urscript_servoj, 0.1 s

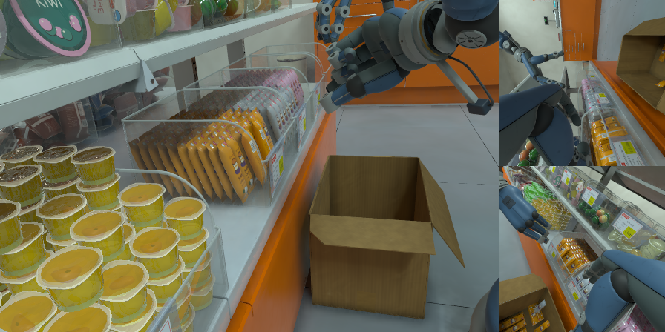R joints 144 50 -5 120 -66 2 -11, 547 -416 295, 0 0 -100, 82 58 0, 154, tips 26 -17 196, 37 167 198, 7 168 200, -22 168 194. L joints 88 16 39 115 -33 61 -111, 601 -61 212, 85 -11 -51, 3 99 -17, 25, tips 29 -40 176, 30 -111 178, 11 -70 120, -18 -64 106. Torso joints 139. Camera 500 713 395, 31 -87 -38, -95 -29 -9
servoj([2.5100, 0.8653, -0.0822, 2.0943, -1.1564, 0.0368, -0.1838]) # right
rq_move(0) # right
set_thumb([0.026, -0.017, 0.196]) # right
set_index([0.037, 0.167, 0.198]) # right
set_middle([0.007, 0.168, 0.200]) # right
set_ring([-0.022, 0.168, 0.194]) # right
servoj([1.5415, 0.2707, 0.6771, 1.9995, -0.5742, 1.0678, -1.9370]) # left
rq_move(214) # left
set_thumb([0.029, -0.040, 0.176]) # left
set_index([0.030, -0.111, 0.178]) # left
set_middle([0.011, -0.070, 0.120]) # left
set_ring([-0.018, -0.064, 0.106]) # left
set_torso([0.139])

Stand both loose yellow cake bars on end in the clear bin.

halt
